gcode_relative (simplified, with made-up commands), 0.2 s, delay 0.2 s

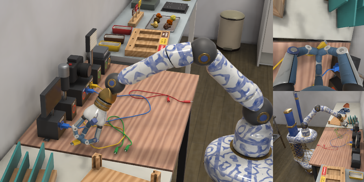R 674 229 44, 42 34 -84, 87 -40 27, 0, tips 0 -9 132, 5 3 130, -7 5 133. Base. Camera 176 1529 989, 20 -86 -47, -97 -24 3

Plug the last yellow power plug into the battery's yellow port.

G91 G1 X0.0 Y0.0 Z0.0 A0.0 B0.0 C0.0 S0.0
